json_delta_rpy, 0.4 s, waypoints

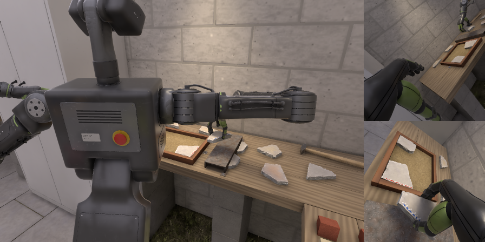R 371 -341 122, -1 -1 -100, 65 76 -1, 52, tips 16 14 124, 24 78 125, 6 83 125, -10 41 57, -21 40 52. L 300 438 284, 28 -38 -88, -51 72 -47, 96, tips 15 12 123, 21 -106 124, 4 -106 125, -13 -107 122, -28 -104 102. Base. Camera -554 -262 603, 91 9 -41, 9 -100 -2

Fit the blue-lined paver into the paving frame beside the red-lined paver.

{"right": {"position": {"x": 39.4, "y": 30.9, "z": 0.6}, "rotation": {"roll": 0.1, "pitch": -0.3, "yaw": -27.6}, "grip": 0.39, "thumb": {"thumb_x": 2.9, "thumb_y": 39.5, "thumb_z": -12.0}, "index": {"index_x": -2.0, "index_y": -21.8, "index_z": -4.9}, "middle": {"middle_x": -0.3, "middle_y": -21.7, "middle_z": -6.0}, "ring": {"ring_x": 0.0, "ring_y": 2.0, "ring_z": -1.0}, "little": {"little_x": 0.0, "little_y": 1.0, "little_z": -1.0}}}
